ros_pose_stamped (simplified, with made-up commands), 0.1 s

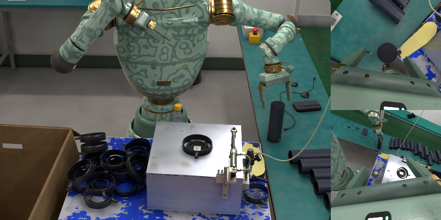R 396 -22 478, 8 79 -61, 89 22 40, 110. L 363 427 173, 31 14 -94, 37 -93 -1, 110. Camera 2119 -173 1222, -85 8 -52, 9 100 0
right_pose: {position: {x: 0.3956, y: -0.0220, z: 0.4782}, orientation: {x: -0.483, y: -0.755, z: -0.395, w: 0.202}}
right_gripper: {position: 0.1100}
left_pose: {position: {x: 0.3634, y: 0.4273, z: 0.1734}, orientation: {x: -0.968, y: -0.185, z: -0.168, w: 0.040}}
left_gripper: {position: 0.1100}

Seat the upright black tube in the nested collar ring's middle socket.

right_pose: {position: {x: 0.3958, y: -0.0220, z: 0.4778}, orientation: {x: -0.483, y: -0.755, z: -0.395, w: 0.202}}
left_pose: {position: {x: 0.3708, y: 0.4287, z: 0.1449}, orientation: {x: -0.968, y: -0.185, z: -0.167, w: 0.040}}
